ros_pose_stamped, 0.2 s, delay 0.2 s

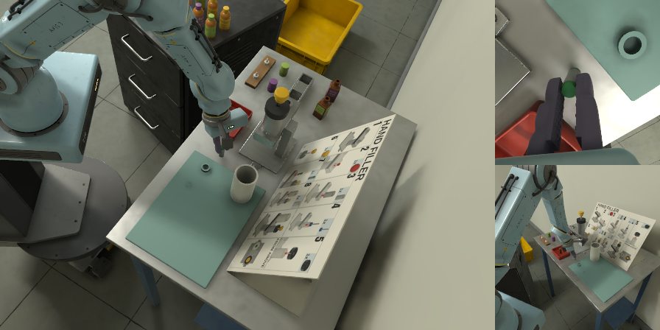R 537 -83 843, 17 -30 -94, -87 -48 0, 12. Base. Camera 480 -621 1689, 13 50 -86, 99 -2 14
pose: {position: {x: 0.5374, y: -0.0825, z: 0.8432}, orientation: {x: 0.848, y: -0.500, z: 0.151, w: 0.087}}
gripper: {position: 0.0124}
base: {forward: 0.0000, left: 0.0000, turn_left: 0.000}

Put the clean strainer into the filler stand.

pose: {position: {x: 0.5481, y: -0.0762, z: 0.9192}, orientation: {x: 0.853, y: -0.492, z: 0.149, w: 0.089}}
gripper: {position: 0.0065}
base: {forward: -0.0001, left: 0.0001, turn_left: 0.000}
